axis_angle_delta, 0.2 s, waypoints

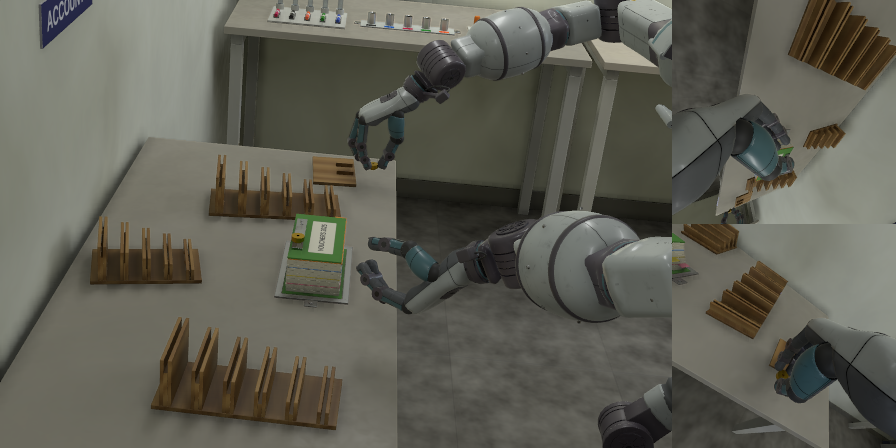R 655 -493 59, 3 0 -100, 100 6 3, 14, tips 21 40 153, 34 73 155, 9 75 154. L 655 164 150, 80 -59 12, -18 -5 98, 22, tips 21 -37 153, 30 -80 155, 6 -79 155. Base. Camera 710 1671 907, 1 -91 -42, -100 -5 8

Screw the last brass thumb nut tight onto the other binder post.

right position: 0.4 0.9 4.4; rotation: -0.38 -0.63 0.67 0.1; gripper: 0.0; thumb: 0.1 1.3 -0.4; index: -0.2 -0.6 -0.2; middle: 0.0 -0.6 -0.2
left position: 0.0 0.0 0.0; thumb: 0.0 0.0 0.0; index: 0.0 0.0 0.0
base: 0.0 0.0 0.0
